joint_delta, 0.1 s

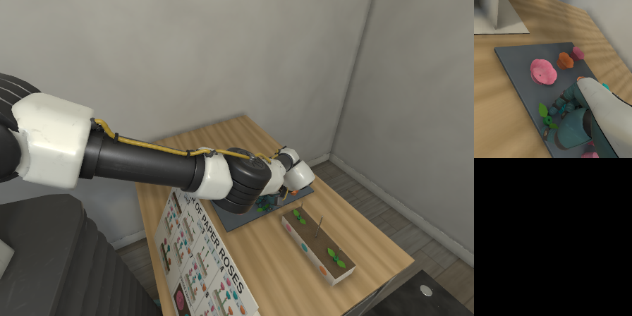R joints -5 58 45 111 -65 -102, 226 -605 23, 0 0 -100, 74 67 0, 10, tips 15 29 125, 15 64 126, 6 43 74, -9 41 66, -21 39 59. Torso joints 449. Base. Camera -268 -396 697, 75 -18 -63, -27 -96 -5

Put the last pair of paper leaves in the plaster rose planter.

R504497494496499497501t500500500i500500500m500500500r500500500l499500499 B500500500
